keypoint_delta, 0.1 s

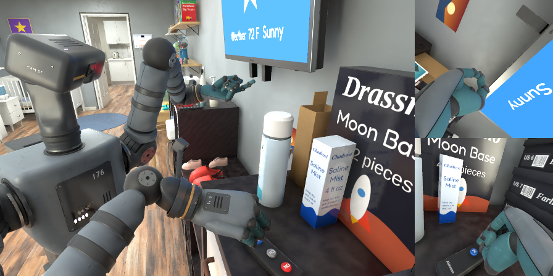R 87 325 344, 51 81 28, 84 -39 -38, 0, tips 21 44 80, 17 47 124, 6 44 74, -10 40 66, -22 39 59. L 99 99 783, 59 -76 -27, -80 -60 -6, 0, tips 33 -78 94, 29 -109 122, 5 -41 64, -10 -37 58, -22 -37 54. Camera 392, 0 39 92, 100 1 0

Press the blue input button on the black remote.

R505514503t500500500i500500500m500500500r500500501l500500500 L500500500t500500501i500500500m500500501r500500500l500500500
